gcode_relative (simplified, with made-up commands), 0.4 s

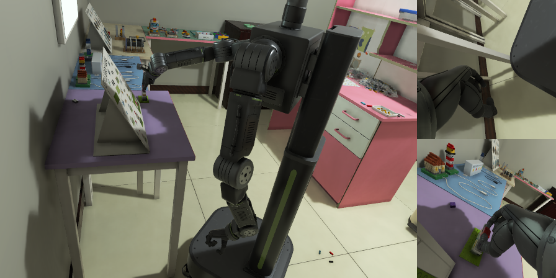R 698 -86 820, 22 16 -96, 70 -71 4, 6, tips 15 25 90, 15 50 92, 6 37 57, -8 35 51, -18 33 46. L 67 242 426, 2 42 -91, -97 23 8, 16, tips 14 -20 91, 14 -60 92, 6 -37 62, -8 -34 55, -18 -33 50. Base. Camera -158 941 1361, 35 -78 -51, -87 -48 13

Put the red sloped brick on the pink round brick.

T1 G91 G1 X0.4 Y0.0 Z-1.3 A0.0 B0.0 C0.0 S0.0
T1 M100 (thumb) 0.0 1.1 -0.3
T1 M100 (ring) 0.0 0.0 -1.1
T2 G91 G1 X0.0 Y0.0 Z0.0 A0.0 B0.0 C0.0 S16.1
